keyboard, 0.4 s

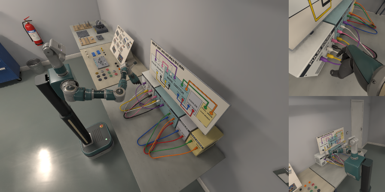R -53 952 1021, 30 86 41, 54 21 -82, 36, tips 15 12 124, 15 83 125, 7 43 73, -10 42 62, -22 40 56. Base. Camera 1979, 0 76 65, 100 -1 0

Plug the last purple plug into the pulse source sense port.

> a47 r13 s25 q10 z35 thumb 0 -18 -2 index 0 17 -2 ring 0 0 1 little 0 0 2
